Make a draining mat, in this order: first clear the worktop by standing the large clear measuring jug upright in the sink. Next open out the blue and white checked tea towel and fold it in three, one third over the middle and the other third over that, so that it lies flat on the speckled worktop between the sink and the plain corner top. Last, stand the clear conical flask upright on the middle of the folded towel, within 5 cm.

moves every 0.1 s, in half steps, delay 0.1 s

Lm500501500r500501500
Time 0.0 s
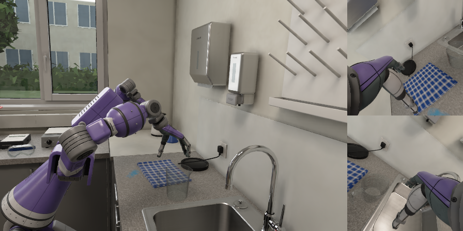C511 R502587490500600500596500529096t515488623i521606624m504606625r487607622e426561434 L463574583500600500404500471096t515512623i521394624m504394625r487393622e407564632

R503504508500498500500t500506501i500494501m500494500r500494500 Lt500494501i500506501m500506500r500506500
R509510519500496500500t500511501i500489501m500488500r500488500 Lt500489501i500511501m500512500r500512500
R517520537500492500500t500511501i500488501m500488500r500488500 Lt500488501i500512501m500512500r500512500
R528528558500490500500t500512500i500488500m500488500r500488500 Lt500487500i500512500m500512500r500512500
R533536572500486500500t500512500i500489500m500488500r500488500 Lt500488500i500511500m500512500r500512500
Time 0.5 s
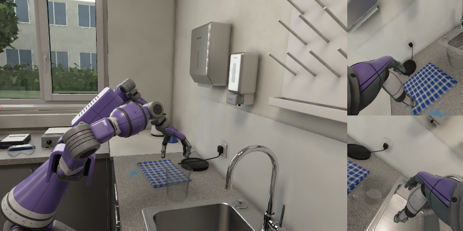C511 R505590495500600500595500532079t515500624i521593626m504594625r488594622e428560436 L463574583500600500404500471078t515500624i521407626m504406625r488406622e407564632

R537542581500484500500t500512500i500490500m500488500r500489500 Lt500488500i500510500m500512500r500512500
R537542581502484500500t500507500i500498500m500498500r500495500 Lt500488500i500511500m500512500r500512500
R538542583502484498500t501521498i500489499m500495499r500497500 Lt500489500i500511500m500511500r500511500
R538542583500484498500t500502500i500497500m500498500e555508552 Lt500496500i500502500m500501500r500505500
R537540579500486500500t501512498i500491499m500493499e559522548 Lt501481496i500511498m500506498r500504500
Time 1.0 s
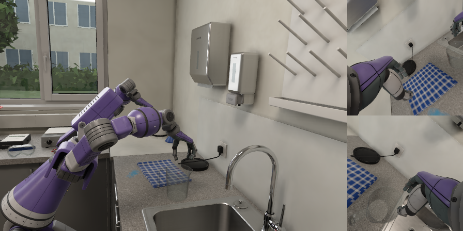C511 R514600516500600500589500545044t515521624i521578625m504582625r488582622e440558449 L463574583500600500404500471042t515482624i521425626m504425625r488425622e407564632

R530532562500488500500t499492500i500503500m500499500r500499500e552530536 Lt500498500i500503500m500503500
R521524544502490498500m500501500e538526525 Lt500493499i500507499m500504500
R510512523 Lt499506502i500498501m500500501
R503504510 Lt500504501
R502500502500500500500
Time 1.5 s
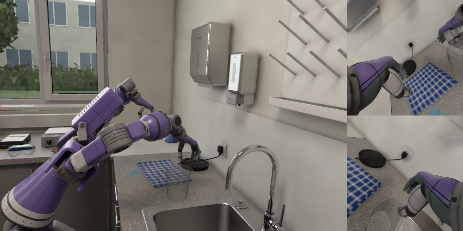C511 R520607528500600500585500553051t515514624i521580625m504580625r488581622e451563458 L463574583500600500404500471032t515475624i521430625m504428625r488427622e407564632

Lt500502500i500499500
Rt500501500
R498510500t500505500i500495500m500496500r500495500
R498528500
R500544500t500505500i500495500m500496500r500495500
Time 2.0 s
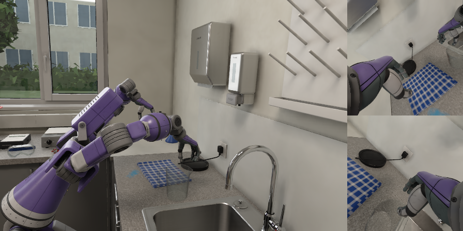C511 R520608529500600500585500553046t515517624i521577625m504578625r488578622e451563458 L463574583500600500404500471036t515479625i521428626m504428625r488427622e407564632

R500552502i500495500m500496500r500495500
R500552502t500503500i500495500m500496500r500495500
R500550502t500503500i500495500m500496500r500495500
R500538502t500503500i500495500m500496500r500495500
R500518502t500503500i500495500m500496500r500495500
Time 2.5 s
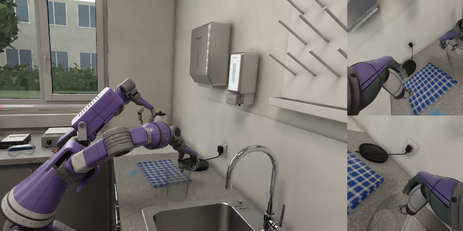C511 R520621529500600500585500552034t515522624i521569625m504572625r488570622e453566457 L463574583500600500404500471036t515479625i521428626m504428625r488427622e407564632

Rt500503500i500495500m500496500r500495500
R498500500t500503500i500495500m500496500r500495500
Rt500503500i500495500m500496500r500495500
Rt500503500i500495500m500496500r500495500
Rt500504500i500495500m500496500r500495500
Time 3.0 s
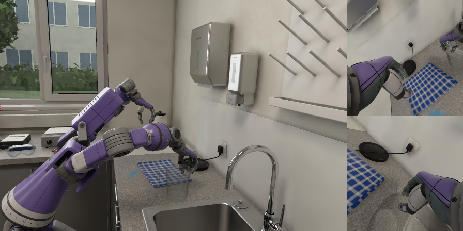C511 R520622529500600500585500553023t515526624i521561625m504565625r488562622e453567457 L463574583500600500404500471036t515479625i521428626m504428625r488427622e407564632

Rt500504500i500495500m500496500r500494500
Rt500504500i500495500m500496500r500494500
Rt500504500i500495500m500496500r500494500
Rt500504500i500494500m500496500r500497500
Rt500504500m500496500r500500499
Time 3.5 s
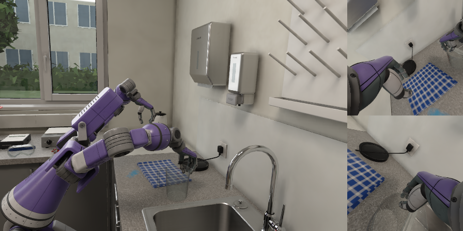C511 R520622529500600500585500553010t515532624i521554626m504559625r488554622e453567457 L463574583500600500404500471036t515479625i521428626m504428625r488427622e407564632

Rt500504500m500496500
Rt500504500m500496500
Rt500504500m500496500
Rt500501500i500498499m500498500
Rt501510497i499491497m500499499
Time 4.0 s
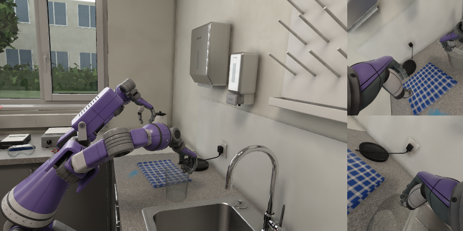C511 R520622529500600500585500553001t515536625i521550625m504553625r488555621e453567457 L463574583500600500404500471036t515479625i521428626m504428625r488427622e407564632

Rt502521491i499486494m500496497r500498499
Rt503527487i498483492m500494496r500497499
R502494500500500502500t503525488
R502482500498500504500t503526489i495483492m501492497
R502464500495500508500i496482491e507500513
R502446498491500513500m501493497e511502521
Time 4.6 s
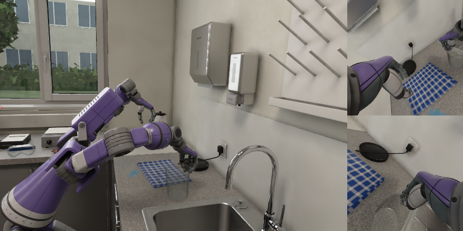C511 R520620529498600499585502552000t515539624i522549625m504552624r487552620e453566458 L463574583500600500404500471036t515479625i521428626m504428625r488427622e407564632

R505442484491502515500e509498521
R508448465491502513500
R512464437493504510500t505528487i497484492m500494497r501499500
R518482411496506506500
R521492397498506504500
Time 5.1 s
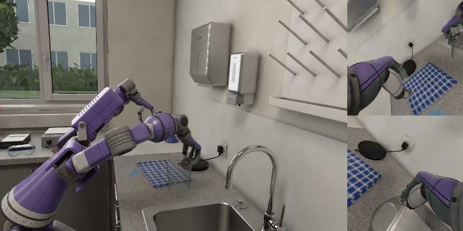C511 R522608519487599492585515550000t515538624i522549625m504552624r488552620e454566460 L463574583500600500404500471036t515479625i521428626m504428625r488427622e407564632

R522494389498506504500
R521494393498506504500
R522496391498506504500
R521496393498506504500
R522496391498508504500
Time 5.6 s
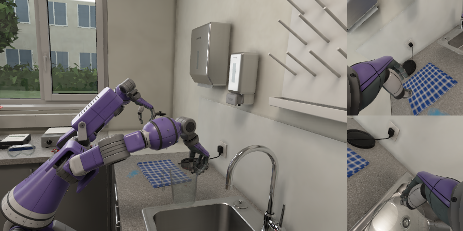C511 R528607491484598492587518545000t515538624i522549625m504552624r488551620e451570449 L463574583500600500404500471036t515479625i521428626m504428625r488427622e407564632

R521508403498506504500
R518526415496504504500
R514554437
R511578457498502502500
R506598476
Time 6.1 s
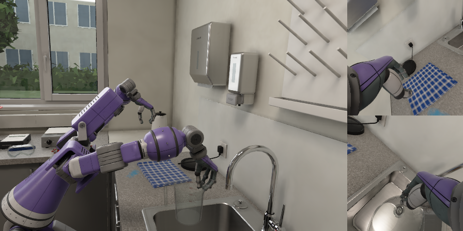C511 R532614470481598491589521541000t515538624i522549625m504552624r488551620e451576444 L463574583500600500404500471036t515479625i521428626m504428625r488427622e407564632

R503606488
R502608496
R500610498
R500608500
R500602500
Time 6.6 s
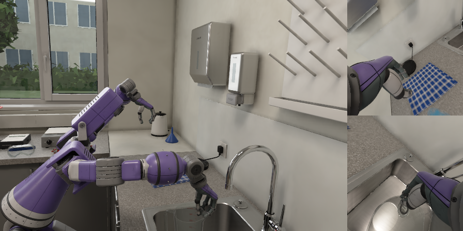C511 R533642467481598491589521541000t515538624i522549625m504552624r488551620e451586438 L463574583500600500404500471036t515479625i521428626m504428625r488427622e407564632

R500586500
R498566500
R498550500t506527487i497482491
R500538500
R500526500
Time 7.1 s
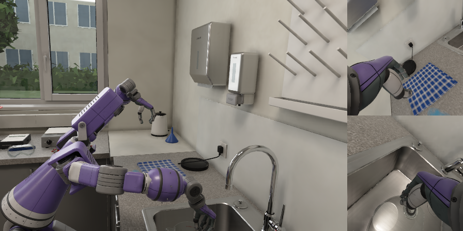C511 R533661467481598491589521541000t515538624i522549625m504552624r488551620e452593437 L463574583500600500404500471036t515479625i521428626m504428625r488427622e407564632

R500516500
R500508500
hold
hold
Rt505526489i497483492m500495498
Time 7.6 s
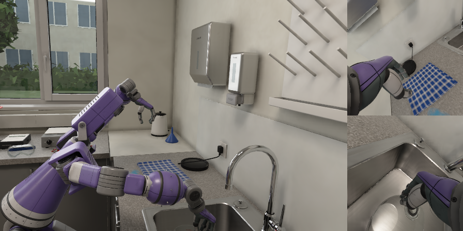C511 R533664467481598491589521541000t515538624i522549625m504552624r488551620e453594437 L463574583500600500404500471036t515479625i521428626m504428625r488427622e407564632

R500500500t503513496i498492497m500498499
Rt500499500i501500500m501500500
Ri501500500m500501500r500501500
Rt500499499i501502500m500502499r500503500
Rt500499499i500504500m500503500
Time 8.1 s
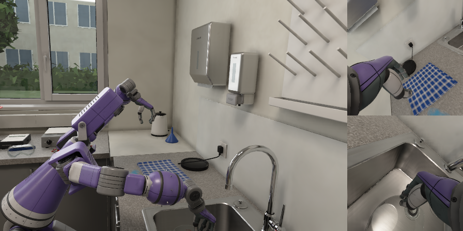C511 R533664467481598491589521541001t515535624i522550625m504553625r488552620e453594437 L463574583500600500404500471036t515479625i521428626m504428625r488427622e407564632

Rt500498499i500505500m500504500r500504500
Rt500492500i500512499m500509501r500510501
Rt500486500i500520497m500514501r500514501
Ri499522499m500514501
Rt500494500i499514500r499510500
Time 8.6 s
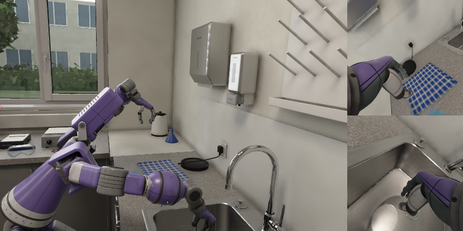C511 R533664467481598491589521541025t515524624i522564624m504566625r488565621e453594438 L463574583500600500404500471036t515479625i521428626m504428625r488427622e407564632

Ri499505501
hold
hold
hold
R500492500
R500482500
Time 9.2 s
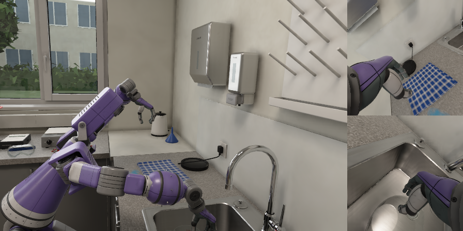C511 R533664467481598491589521541037t515521624i521573625m504572626r487573621e453594438 L463574583500600500404500471036t515479625i521428626m504428625r488427622e407564632

R500464500
R500446500
R498430504
R493426508
R483422517500502498500
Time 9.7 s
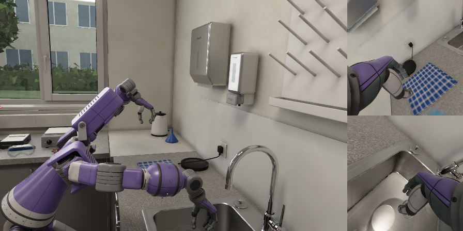C511 R532652467481598491589521541037t515521624i521573625m504572626r487573621e451591437 L463574583500600500404500471036t515479625i521428626m504428625r488427622e407564632

R468424526500504498500
R449432535502512496500e464484471
R431448539502522494500
R421462541503530490500
R415466542503532488500
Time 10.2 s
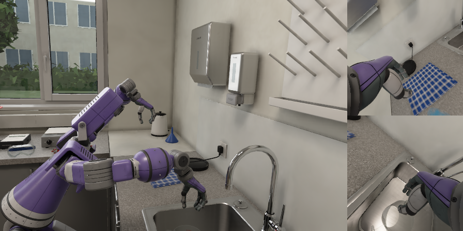C511 R520635475485599494594516531037t515521624i521573625m504572626r487573621e443585431 L463574583500600500404500471036t515479625i521428626m504428625r488427622e407564632

R425472539505528490500
R442480530504522494500
R465488518502514496500
hold
R498500502
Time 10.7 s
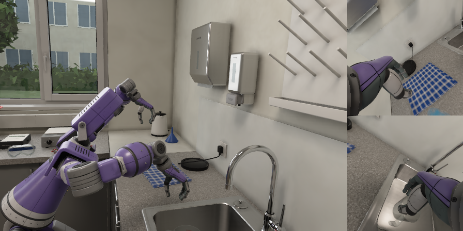C511 R506629483492600499599508512037t515521624i521573625m504572626r487573621e434586425 L463574583500600500404500471036t515479625i521428626m504428625r488427622e407564632

R500500500500500502500
R500500500
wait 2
R498500496500502500500
R497498492500504500500
R495496486500506500500
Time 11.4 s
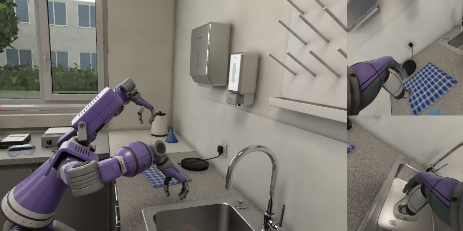C511 R505629483491600499599509511037t515521624i521573625m504572626r487573621e434586425 L463574583500600500404500471036t515479625i521428626m504428625r488427622e407564632

R491494479500506500500e487504491
R490496473500508500500e481502489
R486494469500510500500e479506487
R484494467500514500500e477510484
R482496467500514500500e477514484
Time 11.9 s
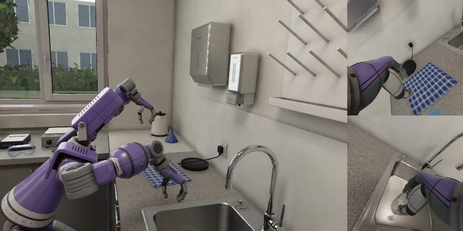C511 R503628477492600500600508504037t515521624i521573625m504572626r487573621e431588422 L463574583500600500404500471036t515479625i521428626m504428625r488427622e407564632

R480498469500514500500e477516484
R478500468502514502500e477520484
R476502470502516502500e479526485
R476504476504514502500e485528489
R477504482504512502500e485526489
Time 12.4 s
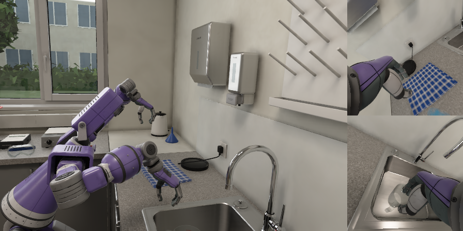C511 R498628469491600502599509491037t515521624i521573625m504572626r487573621e425593418 L463574583500600500404500471036t515479625i521428626m504428625r488427622e407564632

R477506490504510502500e491532491
R476506496504510502500e493534491
R480506505504508502500e498534494
R483504511504506502500e506530500
R483506517504504502500e512532503 Le500500498
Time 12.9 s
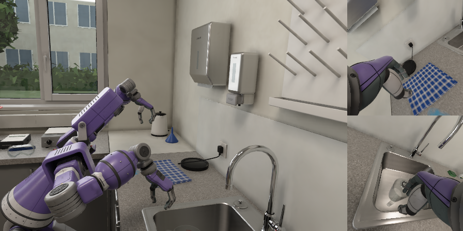C511 R492629467491599507598511482037t515521624i521573625m504572626r487573621e423602415 L463574583500600500404500471036t515479625i521428626m504428625r488427622e407564632

R485502521e516530505 Le500500500
R486496527500500498500e524526508
R488494529e529524510
R490494531498498498500e529518512
R492490530498498496500e529512514
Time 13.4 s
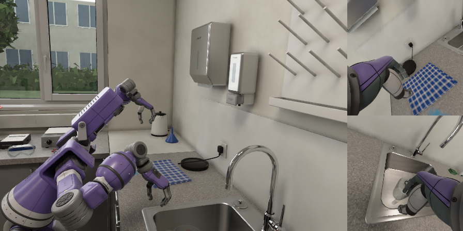C511 R488629473491599509598511481037t515521624i521573625m504572626r487573621e428610417 L463574583500600500404500471036t515479625i521428626m504428625r488427622e407564632

R492486532496496496500e531506514
R492486528496496496500e529504516
R492484526494496494500e527498516
R492486524494498494500e523494514
R494484522494498494500e523492514
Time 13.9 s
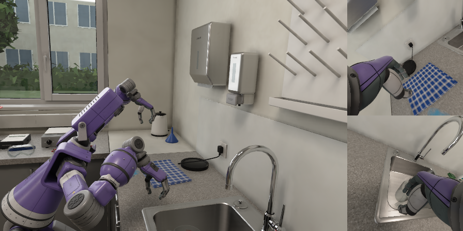C511 R486626480495600506598506483037t515521624i521573625m504572626r487573621e435611421 L463574583500600500404500471036t515479625i521428626m504428625r488427622e407564632

R495486518494498496500e519490511
R495488512494498496500
R497490510
R497494508498498498500
R500496504498500498500
